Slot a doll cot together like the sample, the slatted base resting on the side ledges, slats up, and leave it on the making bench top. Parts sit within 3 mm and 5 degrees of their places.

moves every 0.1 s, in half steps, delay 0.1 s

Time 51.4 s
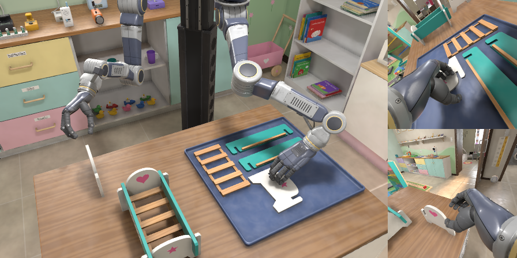C541 R408670442529572438419485444034t515522624i521571625m504571625r488572621l473574610e431681553 L574702429493599513590501545068t515494625i521412626m504409625r488413622l473408608e542636470

L488490475494500496500t500511498i500492499m500483498r500489499l500493497
L483490463492498495500i500495499m500497500r500493499l499496498
L481496457489496493500m500503500
L483502463490498495500m500505501
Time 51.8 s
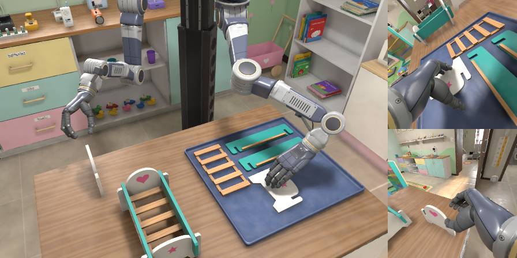C541 R408670442529572438419485444034t515522624i521571625m504571625r488572621l473574610e431681554 L572701423495599509589501545096t515512623i521396625m504388624r488394622l472398603e541634469

L488508473492498497500
L493514486
L496514496498500498500
L498512502
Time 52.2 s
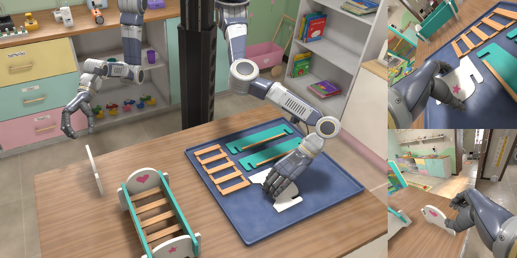C541 R408670442529572438419485444034t515522624i521571625m504571625r488572621l473574610e431681554 L570703416497600504589501547096t515513623i521394624m504393625r488393622l471395602e540635469

L498508502
hold
hold
L500500504498500500500t500499500m500501500r500501500l500501501
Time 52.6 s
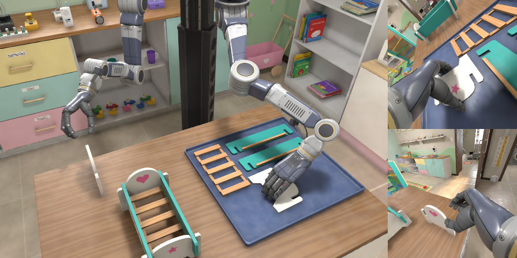C541 R408670442529572438419485444034t515522624i521571625m504571625r488572621l473574610e431681554 L570704416498600503589500546096t515513623i521394624m504393625r488393622l471395602e540635470

L500500506492500497500t500495501i500503501m500505500r500505500l501504502
L500500506488498495500
L498500504492498497500t500497501l500501501
Li500503501
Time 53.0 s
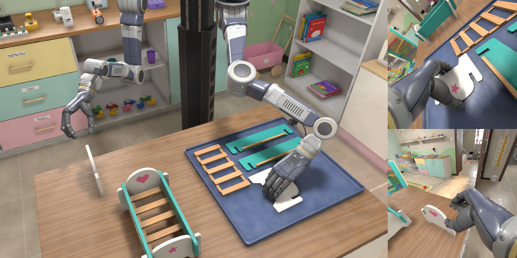C541 R408670442529572438419485444034t515522624i521571625m504571625r488572621l473574610e431681554 L570705416499600498588502547096t515509624i521396624m504396625r488397622l472399604e537636470

L500504502t500493501i500505501r500506500l500504502
L500506502t500488502i500506502m500503501
L500508502t500490502i500504501r500501500
L498510502t500492502i500503501m500502501r500501500
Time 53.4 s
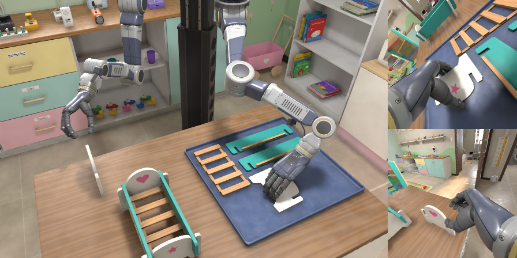C541 R408670442529572437419485444034t515522624i521571625m504571625r488572621l473574610e431681554 L570705416500600496588502547096t515509624i521398625m504397625r487400621l472402605e537637470

Lt500494501i500502500
Lr500501500
Lt500495501i500501500m500501500
hold
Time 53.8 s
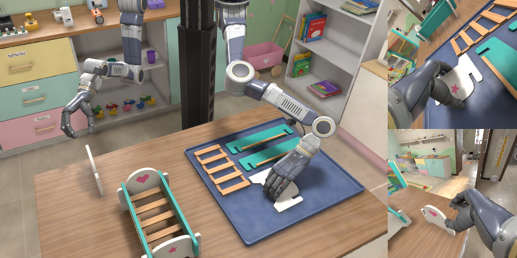C541 R408670443529572437419485444034t515522624i521571625m504571625r488572621l473574610e431680554 L570705416500600496588502547096t515509623i521398625m504397625r487399621l472403606e537637470

Lt500493502i500502501m499502501
Lt500487503i500505502m499503501r500502501
Lt500480503i500509502m500505501r500503501
Lt501476503i500511502m500507501
L500510502
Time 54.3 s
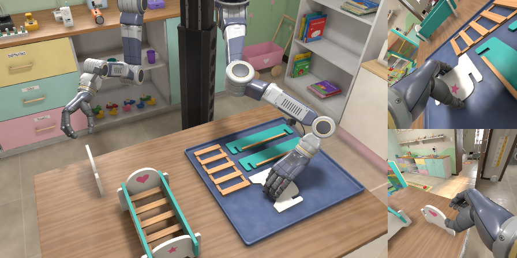C541 R408670443529572437419485444034t515522624i521571625m504571625r488572621l473574610e431681554 L570705416500600496588502547095t515508624i521398626m504397625r487399622l472403606e537637470

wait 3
L500506502
L500504502
L500498504
L503494508504502502500e506492498
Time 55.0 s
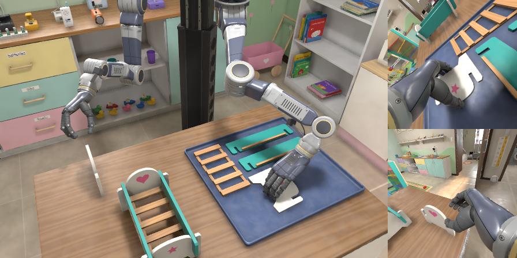C541 R408670442529572438419485444034t515522624i521571625m504571625r488572621l473574610e431681554 L570705416500600496588502547094t515507624i521399625m504398625r487399622l472403606e536637470

L505488512508502505500e516486497
L509482517515502507500
L510482525517502509500
L512486529515502509500
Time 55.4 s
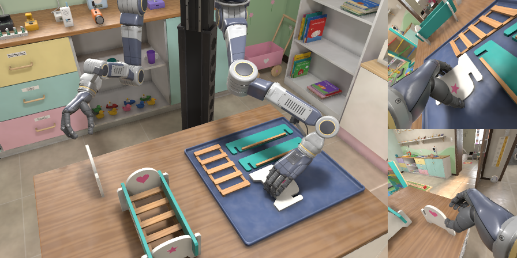C541 R408670442529572438419485444034t515522624i521571625m504571625r488572621l473574610e431681553 L571703418497600503589501546093t515507624i521398625m504398625r487399622l472403606e540635469

L512490531513500507500
L510494533506500504500
L508498533
L506500528496500498500
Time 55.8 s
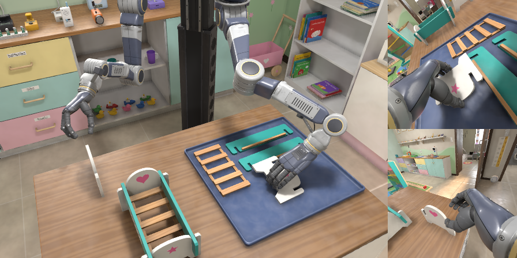C541 R408670442529572438419485444034t515522624i521571625m504571625r488572621l473574610e431681553 L573701424492599511589502546093t515507624i521398625m504398625r487399622l472403606e543635470

L503504520494500496500
L499506512496500496500t499479502r501504501
L498504506496500498500
L500500504498500498500
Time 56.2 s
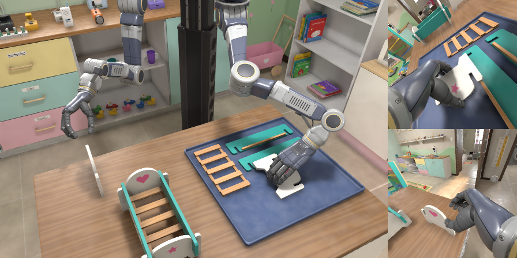C541 R408670442529572438419485444034t515522624i521571625m504571625r488572621l473574610e431681554 L575702429494600508589502545093t515507624i521398625m504398625r487399622l472403606e540636470

L498500502
hold
hold
Lt500490502i500506502m500503501r500502500
L500502502502500502500t500500501i500501500m500500501r500500501
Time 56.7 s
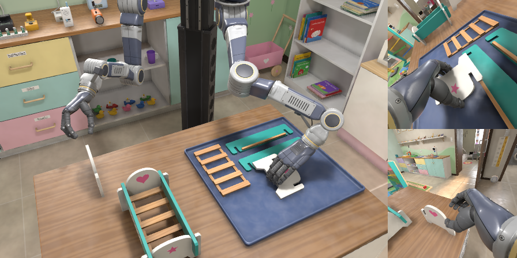C541 R408670442529572438419485444034t515522624i521571625m504571625r488572621l473574610e431681554 L575702429495600507589502545093t515506624i521398625m504398625r488399622l472403606e539637470

L500504500504500502500t500501500i500499500m500499500r500498500l500498499
L500506500506500502500t500502500i500497500m500497500r500497500l500497498
L502506500508498503500t500502499i500497499m500496499r500497500l500496498
L502506500508498505500t500501500l500499499
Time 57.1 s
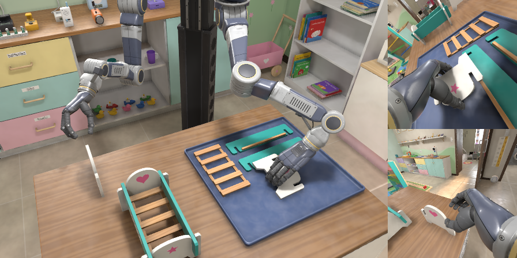C541 R408670442529572438419485444034t515522624i521571625m504571625r488572621l473574610e431681553 L575703429493599510589502546096t515510624i521395624m504396625r488396622l472401605e541637470

L502502500506500504500m500499500l500502501
L500500502502500500500l500505503
Li500499499m500501500l500503502
Ll500503502
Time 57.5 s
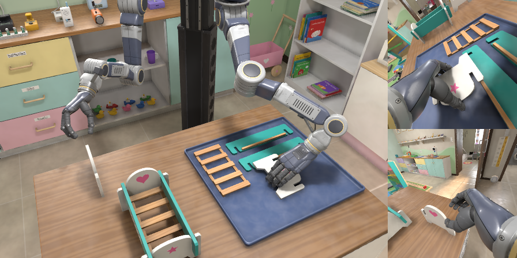C541 R408670442529572438419485444034t515522624i521571625m504571625r488572621l473574610e431681553 L575704428491599514589502546096t515512623i521395624m504394625r488395622l472402606e545637471

Lt500501500i500501500m500504500r500503500l500501500
Lm500506500r500504500l500504502
Lr500504500l500502501
Lm500506500r500504500l500508502
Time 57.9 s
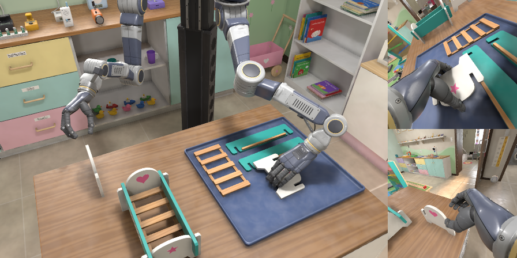C541 R408670442529572438419485444034t515522624i521571625m504571625r488572621l473574610e431681553 L575704428491599514589502546096t515514622i521397625m504399625r488398622l472405607e545637471

Lm500506501r500504500l501508502
Lt500497501i500499500m500501500r500504500l500496499
Lt500492502i500501500l500491497
Lt500489503i500502500m500501500r499500500
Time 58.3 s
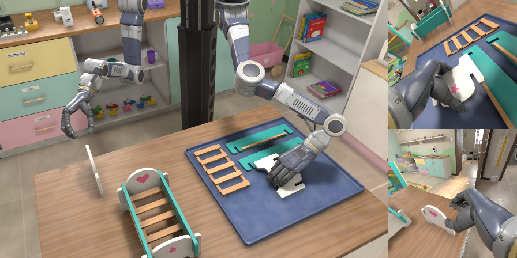C541 R408670442529572438419485444034t515522624i521571625m504571625r488572621l473574610e431681554 L575704428491599514589502546096t515514622i521398625m504401625r488401622l472408608e545637471

L500498502
L498496502t500492503m500502501r500501500
hold
Lm500502500
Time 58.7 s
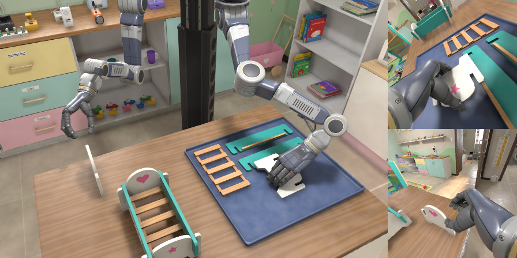C541 R408670442529572438419485444034t515522624i521571625m504571625r488572621l473574610e431681554 L575704428491599514589502546096t515513623i521398626m504401625r487401622l472403606e545637471

L500500502
hold
L498500502
hold
hold
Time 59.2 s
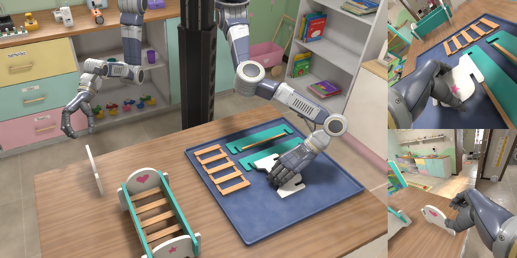C541 R408670442529572438419485444034t515522624i521571625m504571625r488572621l473574610e431681554 L575704428491599514589501546096t515513623i521399626m504401625r487401622l472403606e545637471

R498488502 L500498502
R500476502 L498494502
R506462504498498500500 L496486502
R515456507498496504500 L490474503502498500500
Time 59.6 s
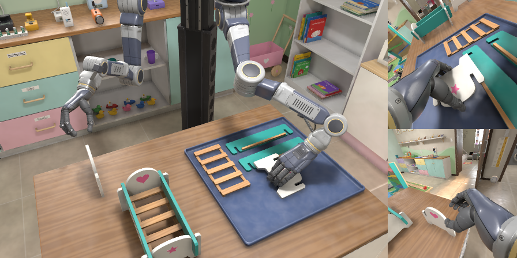C541 R409666442529572437419485444034t515522624i521571625m504571625r488572621l473574610e431680552 L575703428491599514589501546096t515513623i521399626m504401625r487401622l472403606e545637471

R529456510495492508500 L476464508506492500500e463482491
R545462513491486513500 L461458511508488497500t499493502m500503500r500501500e445478488
R561478516487482519500 L443454512512484497500t500495501i500499500m500503500l500502501
R576490519484478523500 L431450515516480497500r500501500
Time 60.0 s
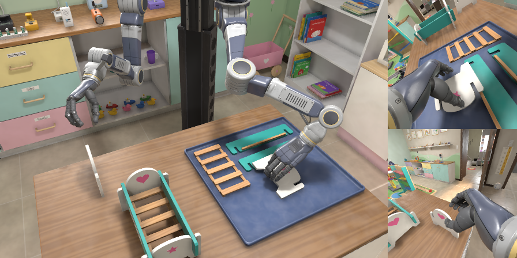C541 R416658444529571436425475439034t515522624i521571625m504571625r488572621l473574610e431680551 L569696430491598518585498552086t515505625i521404627m504403625r488402622l472403606e537633469

R580498520484476523500 L425452517518478497500t500500499i500497498m500505500r500505500l500513503
R582500520484476523500 L421452518518476497500t500500499m500505500
R582500518484478523500 L419454518518474497500t500500499i500498499m500505500r500505500e413474514
R584500518484476523500 L419454516518474497500t500497499i500497498m500505500r500505500l500506500e415456516
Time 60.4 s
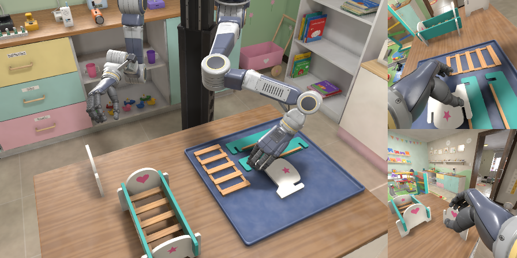C541 R434657447527569433443455431034t515522624i521571625m504571625r488572621l473574610e434683561 L552685433490595528575489566081t515502625i521405627m504409625r488407622l472415609e518630470

R582500520484476523500 L417460518520474497500t500497500m500505500r500505500l500505500e421452520
R582502520484476523500 L413464518520474497500t500496500i500494498m500505500r500505500l500505500e420462530
R582500520482476523500 L411470518520474497500t500495500i501491498m500505500r500505500l500506500e423472538
R582500520482476523500 L411474520520474497500m500505500r500505500l500505500e427480543
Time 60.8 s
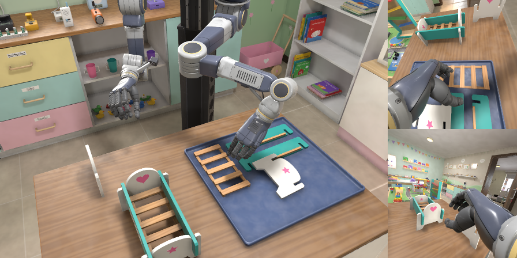C541 R452658451527565429465438429034t515522624i521571625m504571625r488572621l473574610e435685569 L534677437485591539560477577074t515499625i520404627m504415625r488413622l472421609e499621475

R582500518484476523500 L411478520520472497500t500496500m500505500r500505500l500505500e429482549
R582502518484476523500 L413480518520472497500t500495500m500505500r500505500l500505500e439486549
R582502520484478525500 L423482516518476497500t500495500m500505500r500505500l500505500e451486544
R582500520484476523500 L439486514516480497500t500495500m500505500r500505500l500505500e464486535
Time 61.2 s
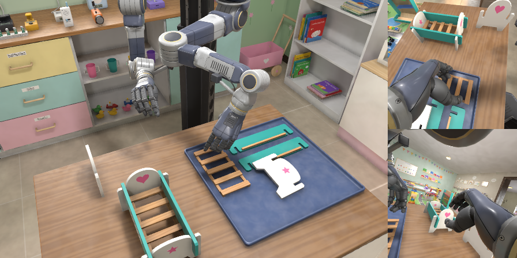C541 R470658454528561426490425434034t515522624i521571625m504571625r488572621l473574610e436685573 L515672442479585549542463583068t515493624i521398626m504421625r488419622l472428609e484617486

R582500518484476523500 L459490511510486497500t500495500m500505500r500505500l500505500
R579502516484478523500 L475492508506492500500t500495500m500505500r500505500l500505500
R571500517485480521500 L486496505t500495500m500505500r500505500l500505500
R557500514489484517500 L496498502t500496500m500505500r500505500l501505500
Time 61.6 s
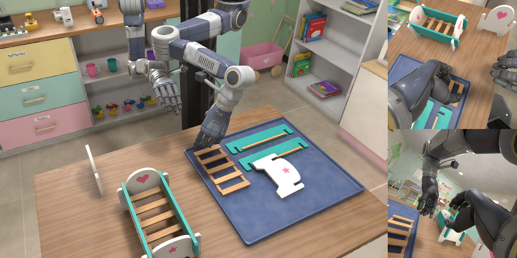C541 R488658458530558424515418444034t515522624i521571625m504571625r488572621l473574610e435684573 L506670444475582552534457584059t515487624i521398626m504427625r488425622l472435609e478615492

R541500509493488511500 Lt500496500m500505500r500505500l501505500
R527498506494492506500 Lt500496500m500505500r500505500l500505500
R512498505 Lt500495500m500505500r500505500l500505500
Lt500495500m500505500r500505500l500505500
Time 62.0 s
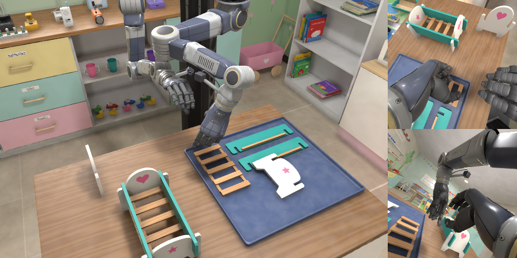C541 R496658459532556423525417450034t515522624i521571625m504571625r488572621l473574610e435684571 L506670444475581552534457583051t515482624i521398626m504433625r488431622l472441609e477615492

Lt500495500m500505500r500505500l500505500
Lt500495500m500505500r500505500l500504500
Lt500495500m500505500r500505500
R500500502 Lt500495500m500505500r500505500
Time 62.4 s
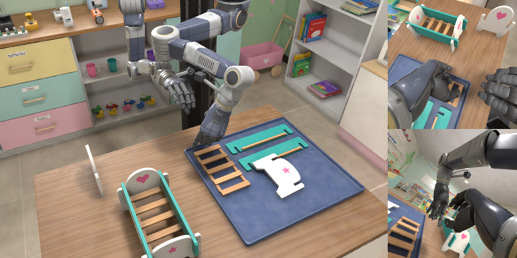C541 R496658459532556424525417450034t515522624i521571625m504571625r488572621l473574610e435684571 L506670444475581552534457583042t515476625i521398625m504440625r488438622l472447609e477615492

Lt500495500m500505500r500505500
Lt500495500m500505500r500505500
Lt499495500m500505500r500505500
Lt499495500m500505500r500505500
